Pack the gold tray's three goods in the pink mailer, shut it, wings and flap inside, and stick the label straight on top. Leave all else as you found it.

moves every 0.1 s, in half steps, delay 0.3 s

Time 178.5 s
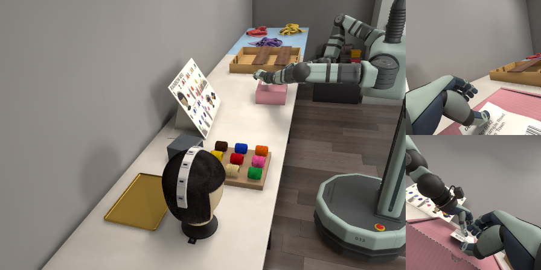C531 R606662668428567480431433527025t513521604i518558605m503558605r490559602e687601704 L574665679515565574575542448041t513487604i517435605m503434605r489434602e596620565

hold
Lt486509498
Lt486508498
R499498504498498499500 L500516493t493508500m500501500
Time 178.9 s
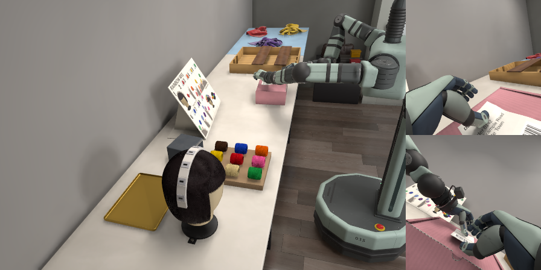C531 R606662668428567480431433527025t513521604i518558605m503558605r490559602e687602704 L574665679515565574575541448040t513487603i517435605m503434605r489434602e596620565

R498486525496490495500 L507498490t498501501e497498491
R498472547493482493500 L517478485497502501500t499500502i500504500m500502500r500502500
R499474545492480490500 L536476483500506500500t501486498i500512498m500506499
R497484534492482490500 L548486482501508498500t503476495i500516497m500509498r500504500
R494490527494484491500 L551500481499508497500t504467488i500520494m500513497
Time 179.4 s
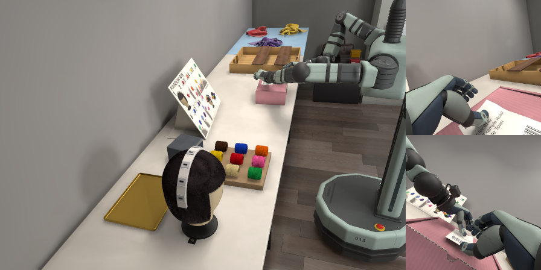C531 R606661671431568475428435525025t513521604i518558605m503558605r490559602e689598704 L575665678515567573575541447040t512487604i517435605m503435605r489434602e596619565

R491490528494484491500 L550504483498508496500t499507502i500496501m500500501r500503500
R489492527494484491500 L549504485498508496500t498515505m500497502r500503500
R488490525493484493500 L549506485498508496500t498518506i500490503m500496502r500503500
R483494522493484493500 L537518488498506489500
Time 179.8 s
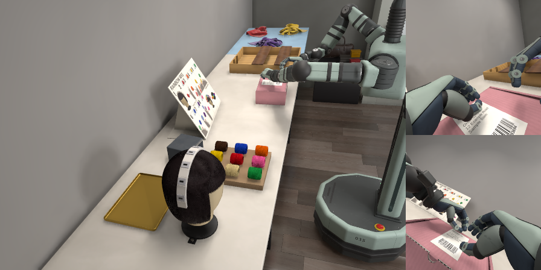C531 R605658679440570462421442518025t513521604i518558605m503558605r490559602e695590703 L585663675520567572572539443000t514461598i518453602m503446603r489438602e595616560

R476498518493484493500 L519530493497504483500
R477500509494486494500 L508526496499502497500e499524502
R483502503498490496500 L506516494503500517500
R486504503499494497500 L508516496507500526500
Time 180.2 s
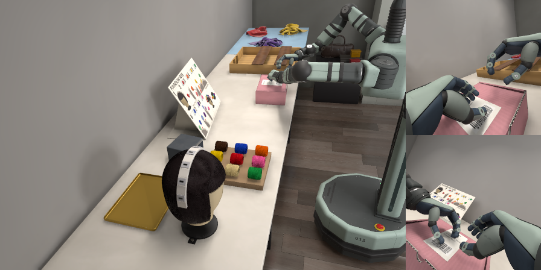C531 R602656684449571451416447512025t513521604i518558605m503558605r490559602e694589702 L594666672528567569572534439026t512480604i518442605m503441605r489441602e595615558

R486502503497494498500 L507514497505500525500
R484504502495492497500 L503510499498500503500
R481510499494488494500 L497504501492500483500t495506501
R471516493492480490500 L497490501494500484500t494507501
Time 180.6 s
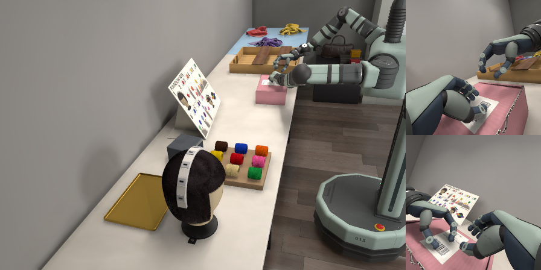C531 R598657685455571446413450507025t513521604i518558605m503558605r490559602e690592702 L595667672520566572567544441022t516476604i518442605m503442605r490441602e595619558

R461522486489472488500 L496480495497500493500t495507501
R453528473487470487500 L494478477t496505501
R454532464488472485500 L491486463499500497500t501500500
R466538468491482482500 L492512468498500489500t502498500
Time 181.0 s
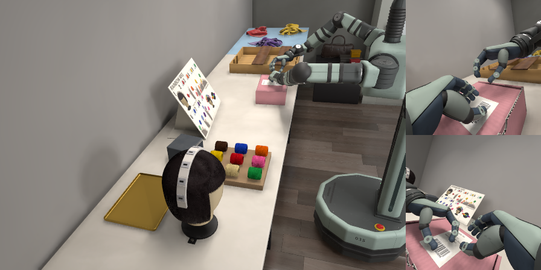C531 R593660685466570437410456499025t513521604i518558605m503558605r490559602e684598702 L595666672525567570570538439026t512480604i518442605m503442605r490441602e595617558

R482542481492492483500 L497528483497500486500
R496528492497498498500 L502524494500500500500t501498500
R507518497504500515500t500499500m500501500 L507516497503500517500e497524501
R508518496508502524500t499498500 L506516499505500525500
